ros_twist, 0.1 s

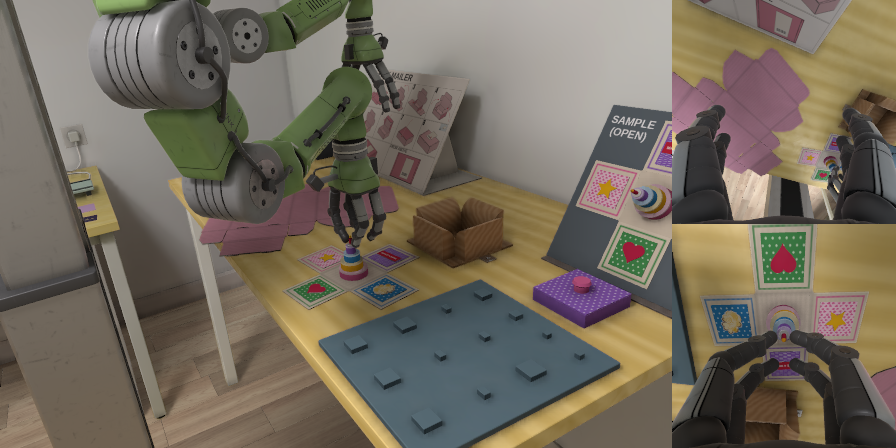R 370 -8 76, 0 0 -100, -14 99 0, 13, tips 18 -14 147, 18 14 146, -18 14 146, -18 -14 147. L 575 272 249, 0 0 -100, 31 -95 0, 126, tips 18 74 147, 18 -74 147, -18 -74 147, -18 74 147. Base. Camera -49 -779 476, 40 83 -39, 87 -48 -10

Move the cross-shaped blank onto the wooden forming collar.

right_twist: {linear: {x: -0.026, y: -0.004, z: 0.004}, angular: {x: 0.00, y: 0.00, z: 0.00}}
right_gripper: {position: 0.016}
right_thumb: {thumb_x: 0.000, thumb_y: -0.029, thumb_z: 0.000}
right_index: {index_x: 0.000, index_y: 0.021, index_z: -0.004}
right_middle: {middle_x: 0.000, middle_y: 0.029, middle_z: 0.000}
right_ring: {ring_x: 0.000, ring_y: -0.029, ring_z: 0.000}
left_twist: {linear: {x: 0.000, y: 0.000, z: 0.000}, angular: {x: 0.00, y: 0.00, z: 0.00}}
left_gripper: {position: 0.126}
left_thumb: {thumb_x: 0.000, thumb_y: 0.000, thumb_z: 0.000}
left_index: {index_x: 0.000, index_y: 0.000, index_z: 0.000}
left_middle: {middle_x: 0.000, middle_y: 0.000, middle_z: 0.000}
left_ring: {ring_x: 0.000, ring_y: 0.000, ring_z: 0.000}
cmd_vel: {linear: {x: 0.000, y: 0.000}, angular: {z: 0.00}}
